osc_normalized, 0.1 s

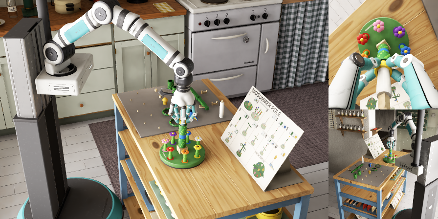R 654 -214 995, -1 0 -100, 91 41 -1, 28, tips 0 -22 145, 21 -7 146, 13 18 146, -13 18 145, -20 -7 145. Base. Camera 740 -1981 2073, -8 86 -50, 100 9 -1

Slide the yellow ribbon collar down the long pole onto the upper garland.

[-0.001, -0.003, -0.001, 0.000, 0.000, 0.000, 0.83, 0.000, -0.023, 0.014, 0.044, -0.010, 0.025, 0.028, 0.037, 0.025, -0.032, 0.039, 0.024, -0.047, -0.013, 0.024, 0.000, 0.000, 0.000]
